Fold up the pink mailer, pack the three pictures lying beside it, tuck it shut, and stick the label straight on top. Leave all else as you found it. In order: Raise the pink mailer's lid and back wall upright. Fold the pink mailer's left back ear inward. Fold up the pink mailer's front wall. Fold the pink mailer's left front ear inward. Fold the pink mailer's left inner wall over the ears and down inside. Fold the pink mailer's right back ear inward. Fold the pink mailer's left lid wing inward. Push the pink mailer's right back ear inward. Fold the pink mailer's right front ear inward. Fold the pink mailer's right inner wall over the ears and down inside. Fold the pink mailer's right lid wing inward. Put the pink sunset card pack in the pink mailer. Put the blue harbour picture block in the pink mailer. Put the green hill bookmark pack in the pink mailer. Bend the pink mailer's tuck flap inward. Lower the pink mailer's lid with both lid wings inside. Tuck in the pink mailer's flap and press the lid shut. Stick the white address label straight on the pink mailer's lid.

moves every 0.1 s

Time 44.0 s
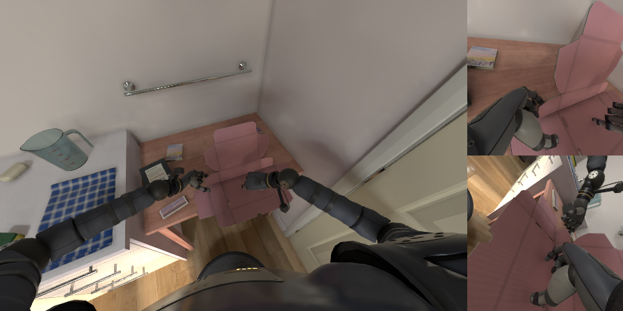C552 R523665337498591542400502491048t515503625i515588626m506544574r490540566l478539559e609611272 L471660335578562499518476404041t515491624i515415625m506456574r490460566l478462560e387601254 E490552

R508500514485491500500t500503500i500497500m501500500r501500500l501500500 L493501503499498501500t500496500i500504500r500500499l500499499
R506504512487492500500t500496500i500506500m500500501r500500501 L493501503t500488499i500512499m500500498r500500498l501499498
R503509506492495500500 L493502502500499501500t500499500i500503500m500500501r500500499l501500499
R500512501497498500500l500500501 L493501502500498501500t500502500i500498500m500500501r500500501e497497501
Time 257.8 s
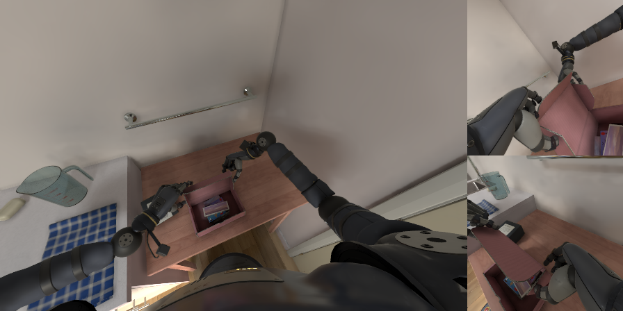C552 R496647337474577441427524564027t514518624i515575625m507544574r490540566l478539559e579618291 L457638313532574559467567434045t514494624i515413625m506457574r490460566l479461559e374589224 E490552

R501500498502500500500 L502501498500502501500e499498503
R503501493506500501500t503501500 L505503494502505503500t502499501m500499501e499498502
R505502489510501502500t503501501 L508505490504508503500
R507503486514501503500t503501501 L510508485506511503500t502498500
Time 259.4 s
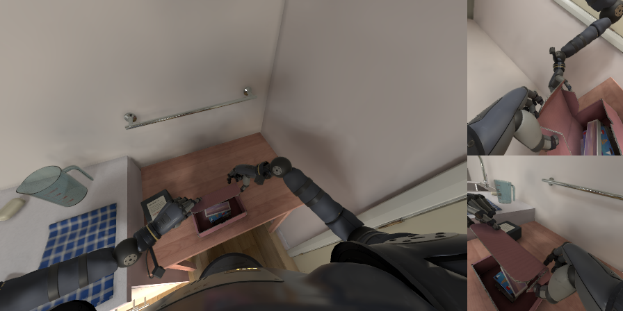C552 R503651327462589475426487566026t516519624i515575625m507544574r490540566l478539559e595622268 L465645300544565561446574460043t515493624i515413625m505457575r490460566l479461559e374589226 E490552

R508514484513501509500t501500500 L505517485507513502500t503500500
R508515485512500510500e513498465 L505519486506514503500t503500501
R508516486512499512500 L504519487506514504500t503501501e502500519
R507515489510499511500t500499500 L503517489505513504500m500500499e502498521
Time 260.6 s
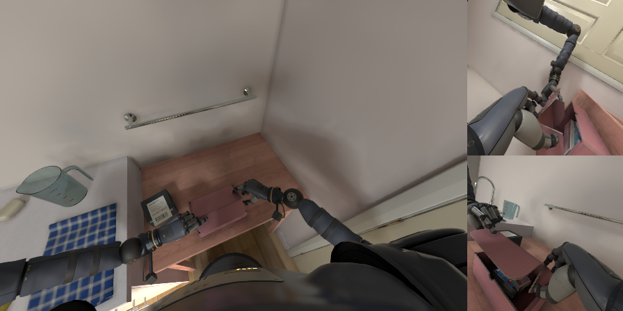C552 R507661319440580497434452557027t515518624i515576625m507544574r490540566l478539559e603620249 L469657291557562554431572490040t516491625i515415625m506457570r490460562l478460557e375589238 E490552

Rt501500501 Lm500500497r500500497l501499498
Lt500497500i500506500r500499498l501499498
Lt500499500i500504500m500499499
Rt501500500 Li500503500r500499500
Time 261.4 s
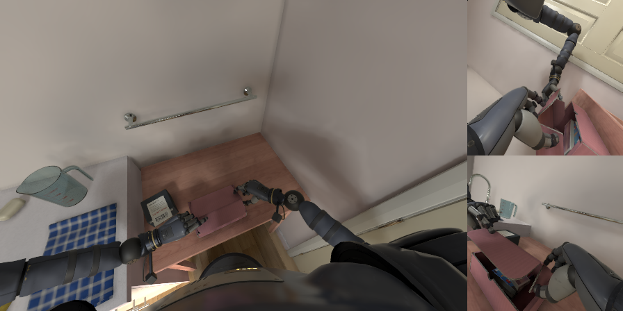C552 R508661319440580500436452560027t515518625i515576625m507544574r490540566l478539559e603620247 L469657291557562554431572490041t516491625i515414625m506457568r490459560l479460555e375589238 E490552

L500499500
L496495501
R500500500t501500500 L491488502e494486504
L491472503i500499500r500500501l501500501e489473506
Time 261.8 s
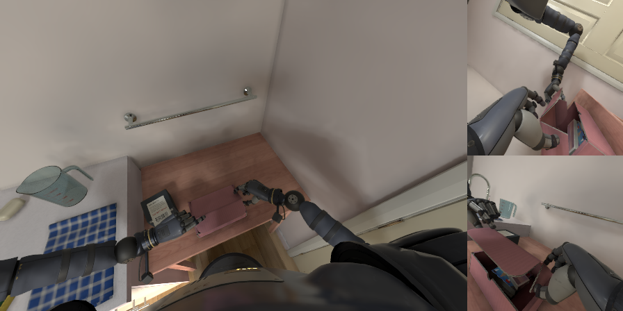C552 R508661319440580500436452560027t515518624i515576625m507544574r490540566l478539559e604620247 L466653292557562554431572490043t516493625i515413625m506457567r490459559l478459554e373586238 E490552

L494458504t499500500m500500503r500500502l501501502e487466502
Ri500498500 L499461504496496500500t499501500m500500505r500502503l500501504e489473493
L504472504492491500500m500500505r500502503l500501504
L507486503489489499500m500499504r500501503l500501503
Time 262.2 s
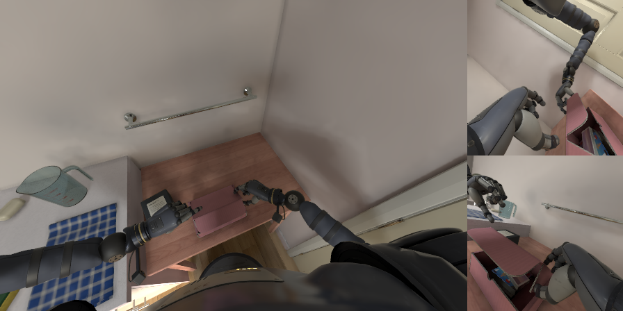C552 R508661319440580500436452560026t515519624i515576626m507544574r490540566l478539559e604620247 L466638294552566554433571478044t515494625i515413625m506457572r490461563l479460558e369575236 E490552

L508496502488488499500
L508500502488487500500r500500502l500500501
Rt501499501i501497500 L508500502488487500500r500500502
L508500502488487499500r500499501
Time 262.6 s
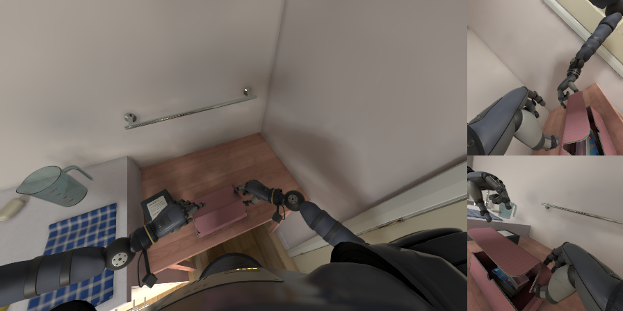C552 R508661319440580500436452560027t515518624i515576626m507544574r490540566l478539559e604620247 L469638295543576549440565453045t515494625i515413625m506456574r490461565l479461559e370579232 E490552

L508500502488487499500r500499501
Ri500497499 L508501502488487500500
L508502503487487500500
L508502503487487500500
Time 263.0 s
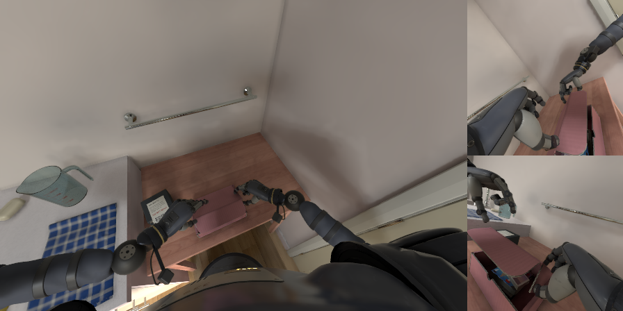C552 R508661319440580500436452560027t515518625i515575625m507544574r490540566l478539559e604620247 L473639296535584542453554431045t515494625i515413625m506456574r490460566l479461559e372583235 E490552

L508501502487487501500
L508501502487487501500
Rt500500499 L508502502488488500500
L508502503488488500500
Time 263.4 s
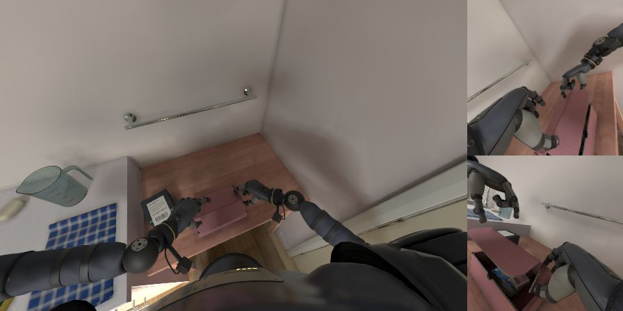C552 R508661319440580500436452560026t515518624i515575625m507544574r490540566l478539559e604620247 L476640296528591531468539414045t515494625i515413625m506456574r490460566l479461559e376589243 E490552

L508501503488487500500
Ri499498500 L508501503488487500500
Rt500501500 L507501503487487500500
Ri500499500 L507501503487487500500
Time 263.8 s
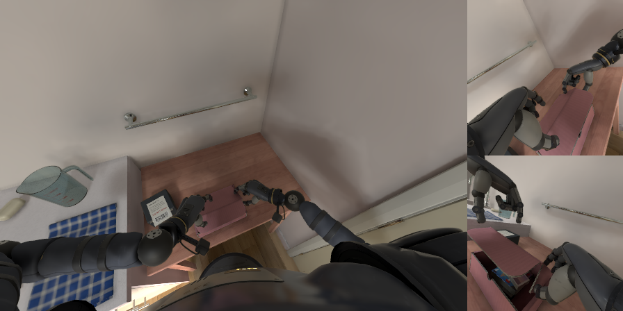C552 R508661319440580500436452560027t515518624i515575625m507544574r490540566l478539559e604620247 L479641297524595518487521403045t515494625i515413625m506456574r490460566l479461559e382595251 E490552

Rt501505500i501495500 L508501503488487500500
Rt501507499i501493499m500500497r500500497l501500498 L508501503488487500500
L508501503488488500500e521511520
Rt501507499i501493499m500500497r500500497l501500497 L507502503488488500500e521509519
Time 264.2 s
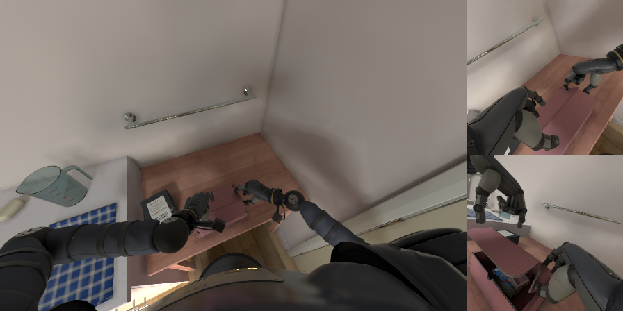C552 R508661319440580500436452560022t515522623i515574625m507544571r490540563l479539558e604620247 L482641298523597504506503400045t515494625i515413625m506456574r490460566l479461559e391601260 E490552

Rt500504500i500495499m500500497r500500497l500500497 L507502503488487500500
Rt500501501i500496500m500500497 L507502503488487500500
Rt500499501i500497500r500501498l500501498 L507503503488488500500
Ri500498500l500501500 L506510504490490500500
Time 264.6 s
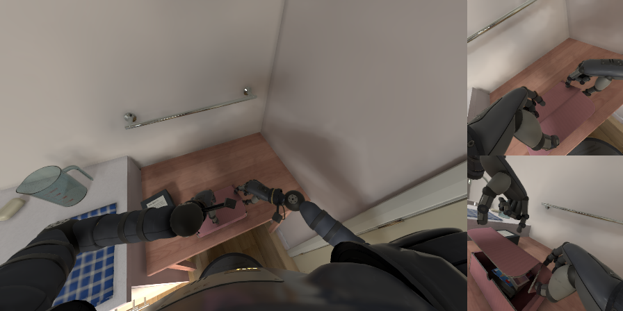C552 R508660319440580500436452560022t514522624i515574625m507544568r490541561l479540555e604620247 L485643299524597491525485404045t515494625i515412625m506456574r490460566l479461559e400606266 E490552

Rt501499500m500500501r500501501 L504519504492493501500
Rt501499500i500499500m500500502r500500502l500500502 L501520503496496501500
Rt501498500 L499517502
Rm500500502r500499502l501499502 L499510501
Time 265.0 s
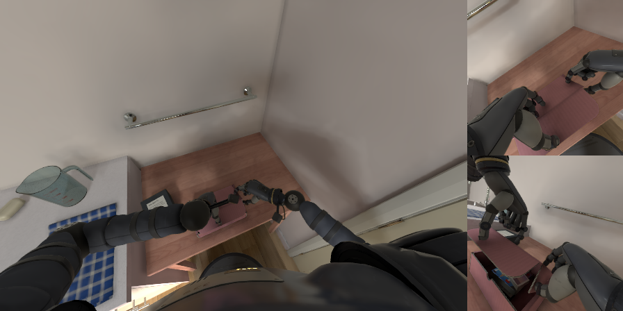C552 R508661319440580500436452560023t515522624i515574625m507544570r490541562l478540556e604620247 L486651300524596486530479407045t515494625i515413625m506456574r490460566l479461559e403609265 E490552

Ri500499500 L500503500
Rm500500502
Rr500500501l500500501 L500500500
hold
R502499502
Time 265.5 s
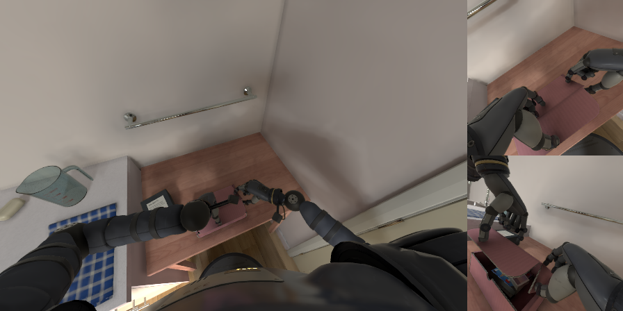C552 R508660319440580500436452560023t515521624i515575626m507544572r490540564l479539558e604620247 L486651300524596487530480407045t515494625i515413625m506456574r490460566l479461559e403609265 E490552

R507495506
R508493512500498499500
R505492517502494496500t500498500i500501500m499500502r500500502l500500501
R499494520504489494500
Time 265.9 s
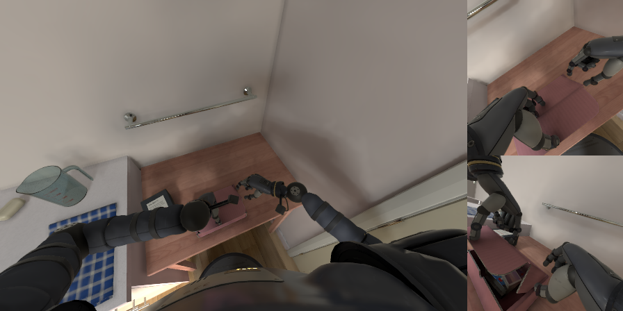C552 R511658325443582498430454555024t515520624i515574625m506544573r490540565l478539559e605619252 L486651300524596487530480407045t515494625i515412625m506456574r490460566l479461559e403609265 E490552

R493498519504486493500m500500502
R489500518504486492500t500499500
R487500517505486491500
R487500516505485491500
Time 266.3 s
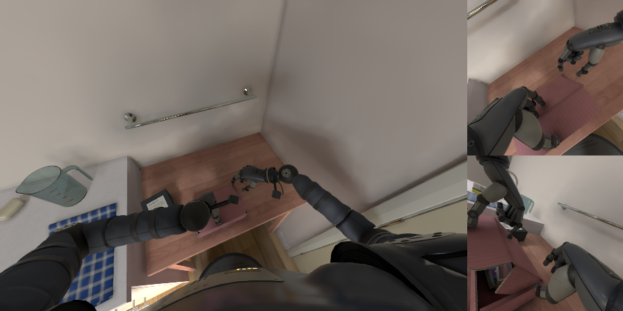C552 R506658332455589493415460534026t515519624i515575626m506544574r490540566l478539559e601619268 L486651300524596487530480407045t515494625i515412625m506456574r490460566l479461559e403609265 E490552

R488501516505485492500
R487501516505485492500
R485501514505485492500
R482501511505485491500
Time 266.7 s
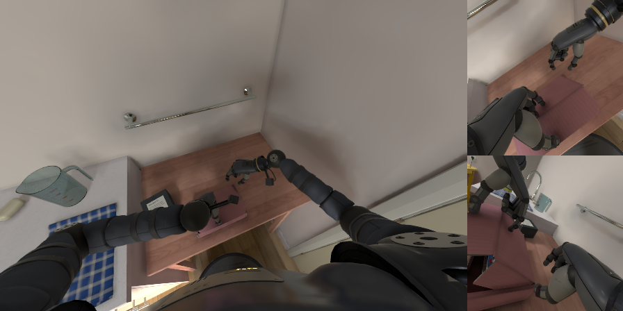C552 R500659339469595491405469510026t515519624i515575626m507544574r490540566l478539559e592617283 L486651300524596487530480407045t515494625i515412625m506456574r490460566l479461559e403609264 E490552

R477501507505485491500
R473502503505486492500
R469503499505486492500
R466503496505485492500
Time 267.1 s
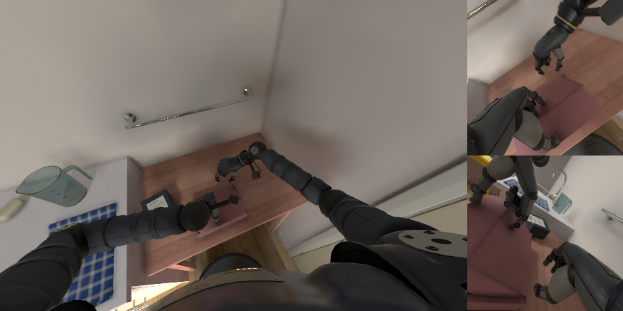C552 R488660339483598493403482486026t515519624i515575626m507544574r490540566l478539559e579616295 L486651300524596487530480407045t515494625i515412625m506456574r490460566l479461559e403609265 E490552

R464503496505485491500
R464504496505485491500
R465505495505485492500
R471513493504488493500
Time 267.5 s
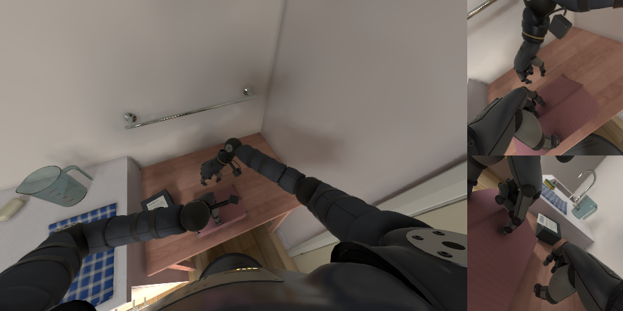C552 R473663337497600498407497463026t515519624i515575626m507544574r490540566l478539559e562612303 L486651300524596487530480407045t515494625i515412625m506456574r490460566l479461559e403609265 E490552

R483528492503492496500 Li500501500
R494533490502496498500
R503524487
R506513486
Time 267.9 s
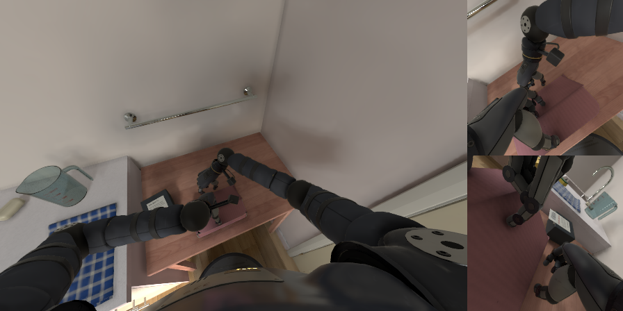C552 R471674333500600500409501458026t515519624i515575626m507544574r490540566l478539559e555614302 L486651300524596487530480407045t515494625i515412625m506456574r490460566l479461559e403609265 E490552

R506507489
R503503492
hold
Li500500501
hold
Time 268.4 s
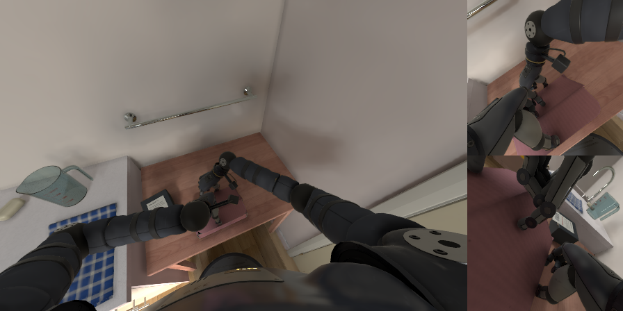C552 R473676330500600501409500458026t515519624i515575625m507544574r490540566l478539559e558616300 L486651300524596487530480407044t515494625i515413626m506456574r490460566l479461559e403609265 E490552

hold
Lt500498500i500504500
L500501500t500490500i501512499m500500498r500500498l500500498
Ri500501500 L500504499504501501500t501482499i502519498m500500497r500500497l501500497e500499500
L501506497509502503500i501517498e500501498
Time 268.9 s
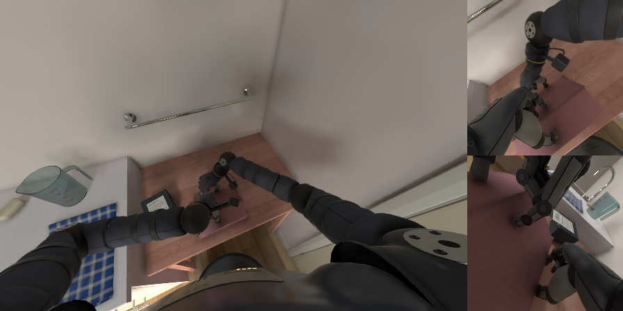C552 R473676329500600500409500458026t515519624i515575625m507544574r490540566l478539559e558616299 L486652300522597491529485405028t516484625i516425625m506456572r491460564l479461557e403609264 E490552

L501506497512502504500t500483497i501517497m500500497r500500497l501499497
L501506497513501504500t500485497i501514497m500500497r500500497
Ri500499500 L501507497514501504500t500488498i501508499m500500497l500500498
R500500500 L500507498516501505500t500495499i500500501m500500497r499500497l500500498
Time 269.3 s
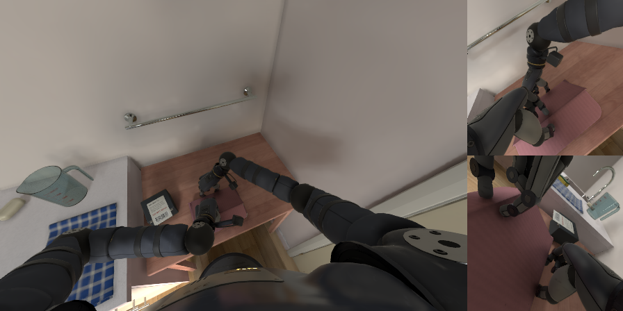C552 R473676330500600501409500458026t515519624i515576625m507544574r490540566l478539559e558616300 L486655299516598510527506404010t516473623i517439623m506456568r491460561l479460555e404612262 E490552

L500507499518501505500t499500500m500500497l500500498e504506495
L499508500518502504500t499506501i498489502m500500506r500500505l500501504
L498508501518502504500t498508501i498488501m500501507
L498507501515502504500t498507501m500500507r500500505
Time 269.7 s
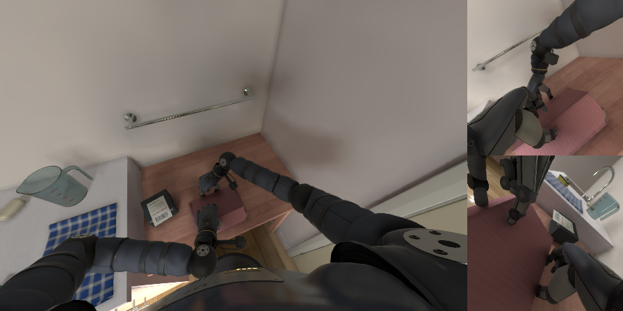C552 R473676330500600501409500458026t515518624i515575625m507544574r490540566l478539559e558616300 L486658299510593535523532408025t517483625i515428625m506457573r490460564l479461558e406614259 E490552

L498504501508501502500t497503500r500500502l500500502
Lt496500500r500500501l500500502
Lt496498500
R500500500 L500500500500500500500t496497500
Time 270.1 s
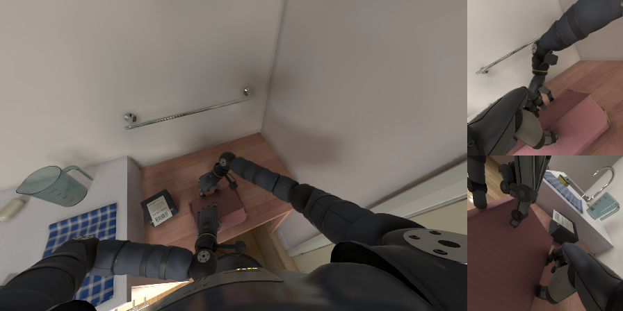C552 R473676330500600501409500458026t515518624i515575625m507544574r490540566l478539559e558616299 L486658299510592539522536409030t517486625i515425625m506456574r490460566l479461560e406615258 E490552

Lt495495499
Lt496495499
Lt496494499
hold
Rt501499501 L498501502t497494499
L497502503502500501500t497493499
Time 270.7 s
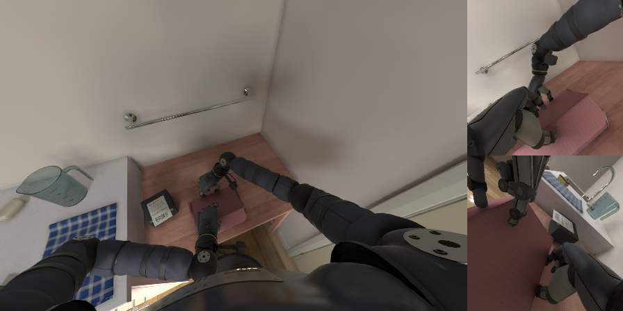C552 R473676330500600501409500458026t515518624i515575625m507544574r490540566l478539559e558616300 L486658299510592538522536409028t514484624i515425625m506456574r490460566l479461560e406615258 E490552

L496504504505500502500t498493499
Ri501500500 L496506503511502503500
R500500499499499500500t502500500 L496506502516504504500t498492499
L497506501517504504500t498491499e501501498
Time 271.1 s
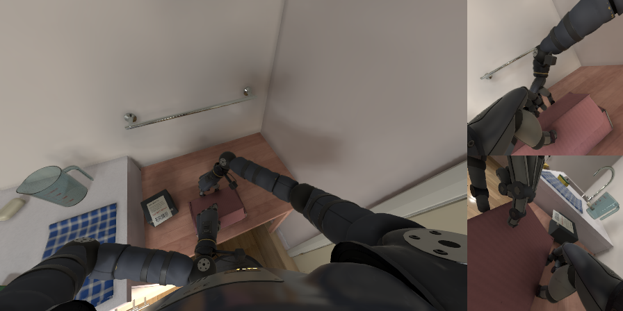C552 R473676330500600500409500458027t514518625i514575625m507544574r490540566l478539559e557615300 L485659300508586551517549414029t515485624i515425625m506456574r490460566l479461560e406616257 E490552

Rt502500499 L497506502515504502500t497490499e501501500
L497504503509502501500
L497502504504500501500t497489499
Ri502499500 Lt496489499
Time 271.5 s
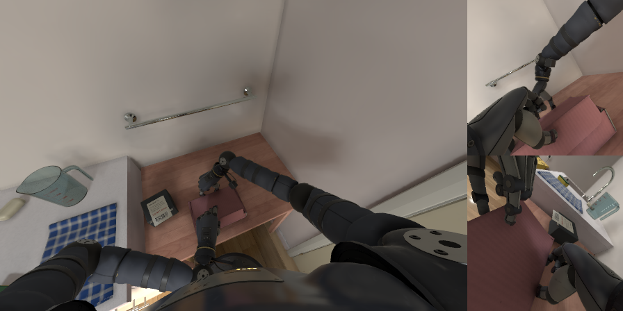C552 R473676330500600500409500458026t514518624i514576625m507544574r490540566l478539559e557615300 L486660299509579561513560421028t516484624i515425625m506456574r490460566l479461560e407616256 E490552

Lt496488499
hold
Rt503500500 Lt496488498
L497500506501500501500t495487498
L497498507499500500500
L496494509497499499500
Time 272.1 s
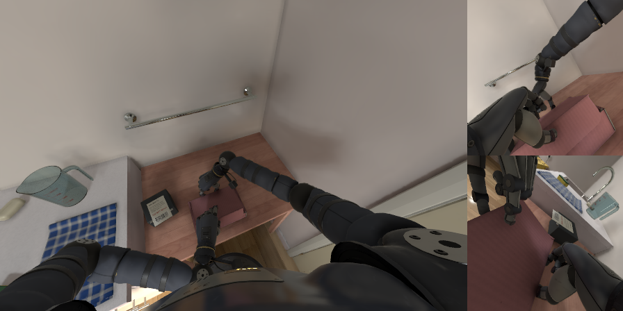C552 R473676330500600500409500458026t514518624i515575625m507544574r490540566l478539559e557615300 L486659299510580559513558420027t516483625i515425625m506456574r490460566l479461560e406616257 E490552

Ri502499500 L495491510495499498500t495487498
Rt503500501 L494491511493500497500
Ri503499500 L494491512493500497500
Rt504500501 L494492513493499497500t496488497
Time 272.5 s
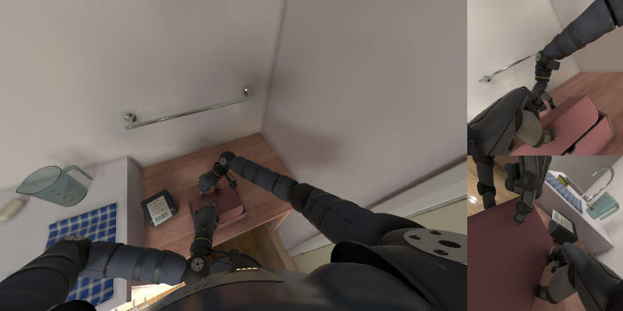C552 R473676330500600500409500458026t514518625i515575625m507544574r490540566l478539559e557615300 L485655301514585550516548414025t515481625i515425625m506456574r490460566l479461560e402612258 E490552

L494495512495499498500
L494498511498499500500e495492507
L495501509
Lt496490498
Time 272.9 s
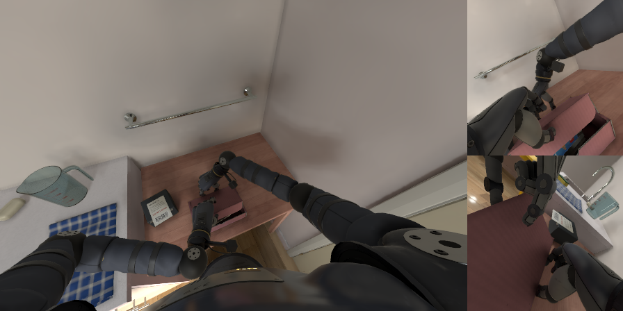C552 R473676331500600500409500458026t515518625i515575625m507544574r490540566l478539559e557615300 L484654303516588545518542411023t515479624i515425625m506456574r490460566l479461560e400610260 E490552

Rt504500499 L497502506501500501500t495491499
hold
Lt495492499
Rt503500500 L497504505502499501500t496492499
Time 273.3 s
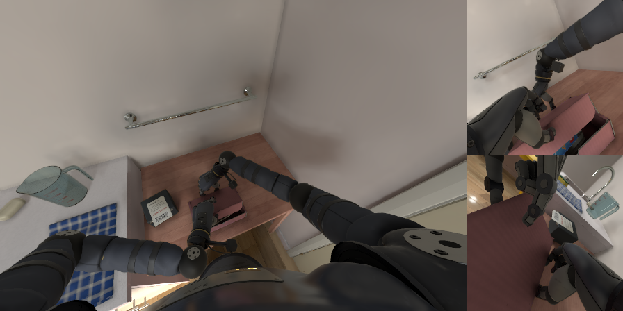C552 R473676330500600500409500458026t515518624i515575625m507544574r490540566l478539559e557615300 L484654304517588544517542411024t515479624i515425625m506456574r490460566l479461560e400610260 E490552

L497506504504499502500
Ri501500500 L498509502507499503500t496493499
L499512500509499504500
L499514499511499505500t495493500
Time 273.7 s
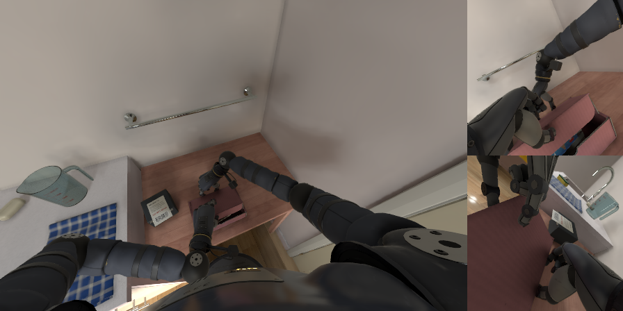C552 R472676330500600500409500458026t515518624i515575625m507544574r490540566l478539559e557615300 L484656302514585551516549414024t515480624i515425625m506456574r490460566l479461560e402612259 E490552

Ri502500501 L499515500512499506500
L499515500512499506500
L499514500511500505500
Ri502499500 L499513500511500505500e511507499
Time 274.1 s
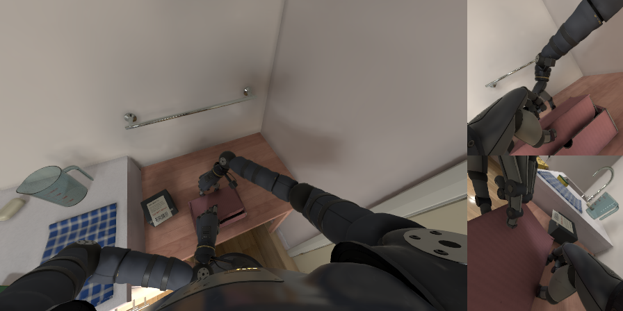C552 R472676330500600500409500458026t515518624i515576626m507544574r490540566l478539559e557615300 L485661300508577563512562422026t515482625i515425625m506456574r490460566l479461560e407617256 E490552

L499511500510499504500e511506500
L498509502507499504500
Rt504500500i502499500 L498506504t495492498
L497503505503499501500
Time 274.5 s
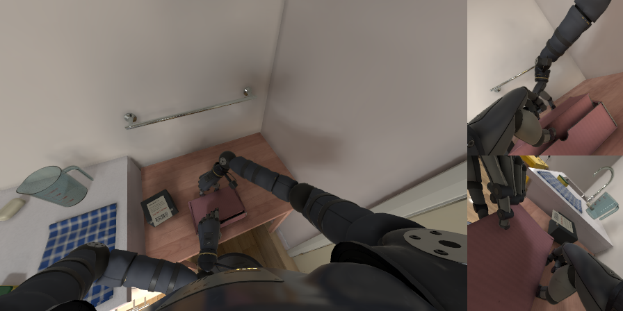C552 R472676330500600500409500458026t515518624i515576626m507544574r490540566l478539559e557615300 L486664299505572569509569428024t515480625i515425625m506456574r490460566l479461560e411619255 E490552

L497501505t496493498
Lt496494499
Rt504500501i502499500 L497501505500499502500
R501501497 L498502503498496503500
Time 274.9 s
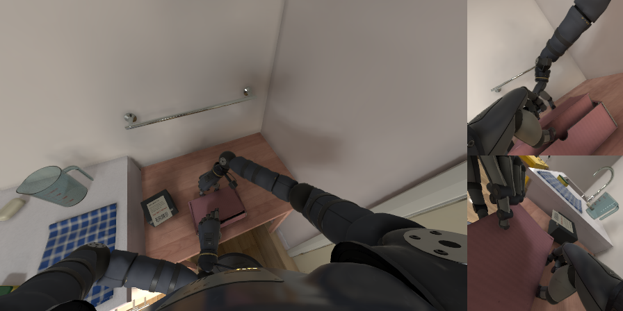C552 R472676330500600500409500458026t515518624i515575625m507544574r490540566l478539559e557615300 L486664299504572570509569428024t515480624i515425625m506456574r490460566l479461560e411619255 E490552

R501501498 L500502502496493505500t496495499
R500500499t504500500i502499500 L501503500493490507500e514511491
R500500501 L502504499491488508500t496497499e517514484
R500500501500500500500 L503505498489488509500t496498500e520515480
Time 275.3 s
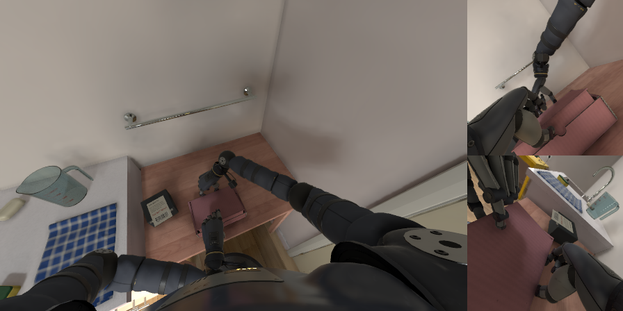C552 R472676331500600500409500458026t517518625i516575625m507544574r490540566l478539559e556615300 L487665297489578561514562423021t514476623i515425625m506456574r490460566l479461560e417624251 E490552

R500500501 L503507496488490508500t497501500e519513480
Rt501500500i500499500 L503510495487494503500t499502501e511509481
Rt499500500 L502512496487498499500t503504501e504506483
Rt498500500 L501513497490499498500t504504501
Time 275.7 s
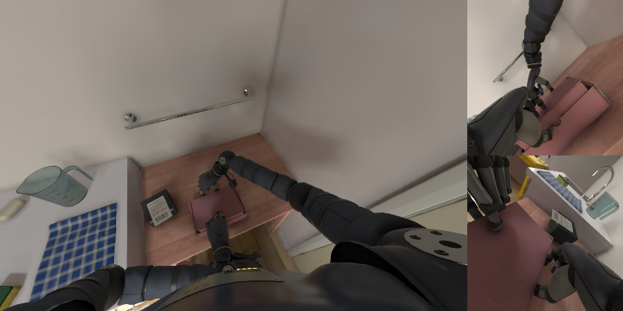C552 R472676331500600500409500458026t518518625i517575625m507544574r490540566l478539559e556615300 L487670295480588543519547414023t512478624i515424625m506456574r490460566l479461560e422628243 E490552

Ri499500500 L500513498493500499500
Rt498500500i499501500 L500510500t502502500i501503501
Ri499501500 L500506500499500499500
Lt500501500i500504501
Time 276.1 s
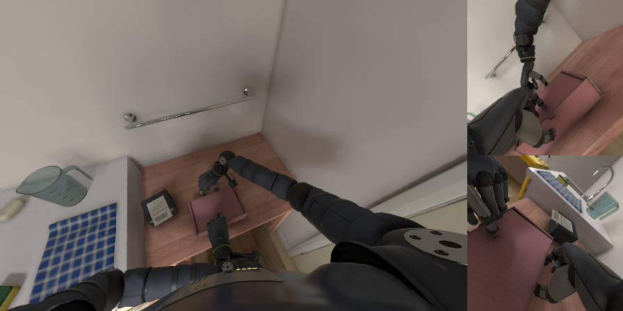C552 R472676331500600500409500458026t516518625i516575625m507544574r490540566l478539559e556615300 L487674294481591538520541411026t515481624i515424626m506456574r490460566l479461560e422628242 E490552

Rt499500500 Li500504500
L500501500
hold
Li501504499
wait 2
Li501505499e502502490
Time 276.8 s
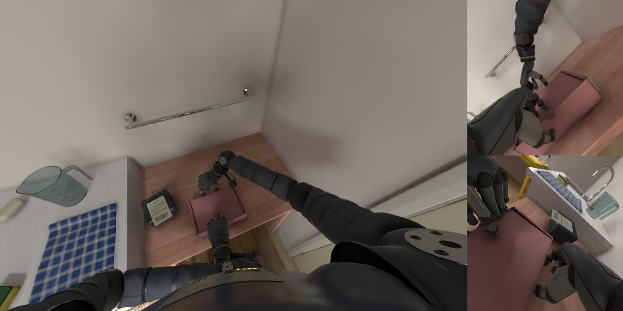C552 R472676331500600500409500458026t515518625i515575625m507544574r490540566l478539559e556615300 L488674295481591538520541411026t515481624i515424625m506456574r490460566l479461560e422628241 E490552

Le503504481
Le503504482
hold
hold
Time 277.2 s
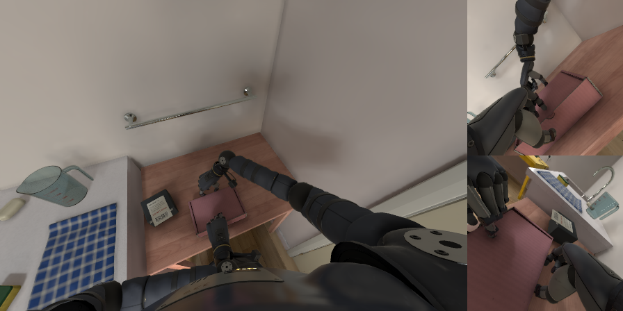C552 R472676331500600500409500458026t515518625i515575625m507544574r490540566l478539559e556615301 L488674295481591538520541411026t515481624i515425625m506456574r490460566l479461560e423630236 E490552

hold
Li500504500e501501496
R500500500 Le503502489
hold
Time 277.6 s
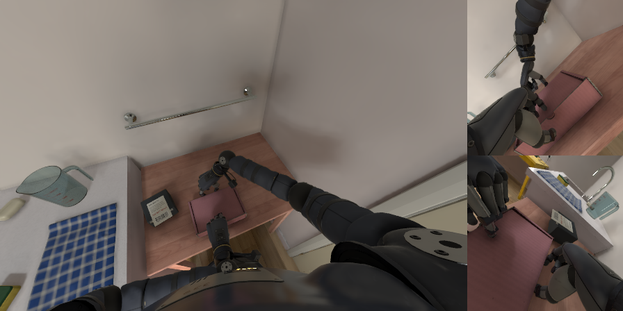C552 R472676331500600500409500458026t515518625i515575625m507544574r490540566l478539559e556615300 L488674294481591538520541411025t515481624i515425625m506456574r490460566l479461560e424630233 E490552

hold
hold
hold
R500496500e500496500 L500497500e501496497
